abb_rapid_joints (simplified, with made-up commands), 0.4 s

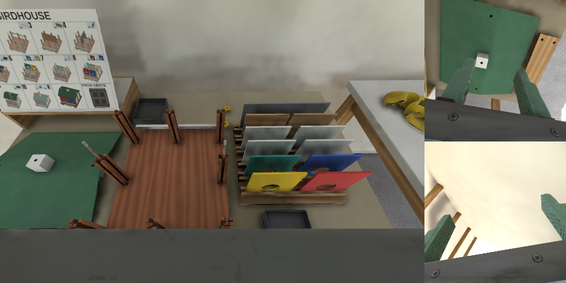R joints 65 80 -17 110 26 13 -50, 533 -377 1350, 68 54 50, 65 -12 -75, 110. L joints 146 72 -98 107 -74 108 -52, 423 410 1104, -1 1 -100, -100 -2 1, 50. Torso joints 418. Base. Head 0 56. Camera 179 0 1314, 57 0 -82, 0 -100 0
T_ROB_R: MoveAbsJ [65.3,79.6,-16.7,109.6,26.2,13.4,-49.6], v10, fine, tool0;
T_ROB_R: g_MoveTo 110.0;
T_ROB_L: MoveAbsJ [146.3,72.1,-98.4,107.3,-74.5,107.7,-52.2], v10, fine, tool0;
T_ROB_L: g_MoveTo 50.1;
Set_torso [418.0];
Set_base [0.0,0.0,0.0];
Set_head [-0.1,55.6];

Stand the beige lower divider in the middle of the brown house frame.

T_ROB_R: MoveAbsJ [80.8,70.1,-35.4,103.5,3.4,30.5,-48.4], v300, fine, tool0;
T_ROB_L: MoveAbsJ [146.3,72.2,-98.4,107.3,-74.5,107.7,-52.2], v10, fine, tool0;
Set_base [-0.1,0.1,0.0];
